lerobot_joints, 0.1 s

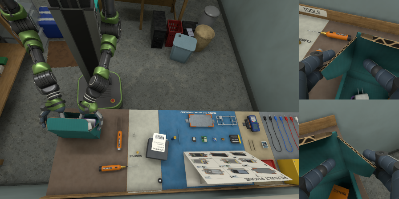R joints -20 -9 98 2 -25 112, 581 -118 163, 75 -33 -57, -41 -91 0, 46, tips 0 -31 146, 12 31 146, -12 32 147. L joints -13 -4 93 45 -38 62, 616 79 164, 82 5 -57, 6 -100 0, 46, tips 0 32 146, 12 -31 147, -12 -31 147. Torso joints 785. Base. Camera 819 251 958, -38 17 -91, 15 98 12
{"right_j1.pos": -20.5, "right_j2.pos": -8.6, "right_j3.pos": 98.2, "right_j4.pos": 2.2, "right_j5.pos": -25.4, "right_j6.pos": 111.8, "right_grip.pos": 36, "right_thumb_x.pos": 0.0, "right_thumb_y.pos": -31.4, "right_thumb_z.pos": 145.6, "right_index_x.pos": 11.5, "right_index_y.pos": 30.5, "right_index_z.pos": 146.4, "right_middle_x.pos": -11.5, "right_middle_y.pos": 32.1, "right_middle_z.pos": 146.6, "left_j1.pos": -13.5, "left_j2.pos": -3.7, "left_j3.pos": 93.5, "left_j4.pos": 45.0, "left_j5.pos": -37.5, "left_j6.pos": 62.0, "left_grip.pos": 36, "left_thumb_x.pos": 0.0, "left_thumb_y.pos": 31.8, "left_thumb_z.pos": 145.9, "left_index_x.pos": 11.5, "left_index_y.pos": -30.6, "left_index_z.pos": 146.6, "left_middle_x.pos": -11.5, "left_middle_y.pos": -31.2, "left_middle_z.pos": 146.6, "t1.pos": 785.2, "forward.pos": 0.0, "left.pos": 0.0, "turn_left.pos": 0.0}

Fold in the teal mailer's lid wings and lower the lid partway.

{"right_j1.pos": -21.5, "right_j2.pos": -10.1, "right_j3.pos": 99.4, "right_j4.pos": 10.8, "right_j5.pos": -25.1, "right_j6.pos": 102.4, "right_grip.pos": 36, "right_thumb_x.pos": 0.0, "right_thumb_y.pos": -31.8, "right_thumb_z.pos": 145.7, "right_index_x.pos": 11.5, "right_index_y.pos": 30.5, "right_index_z.pos": 147.1, "right_middle_x.pos": -11.5, "right_middle_y.pos": 28.4, "right_middle_z.pos": 146.0, "left_j1.pos": -13.9, "left_j2.pos": -5.3, "left_j3.pos": 95.2, "left_j4.pos": 48.5, "left_j5.pos": -41.1, "left_j6.pos": 57.6, "left_grip.pos": 36, "left_thumb_x.pos": 0.0, "left_thumb_y.pos": 32.2, "left_thumb_z.pos": 145.7, "left_index_x.pos": 11.5, "left_index_y.pos": -31.3, "left_index_z.pos": 146.6, "left_middle_x.pos": -11.5, "left_middle_y.pos": -28.5, "left_middle_z.pos": 146.0, "t1.pos": 785.3, "forward.pos": 0.0, "left.pos": 0.1, "turn_left.pos": 0.0}
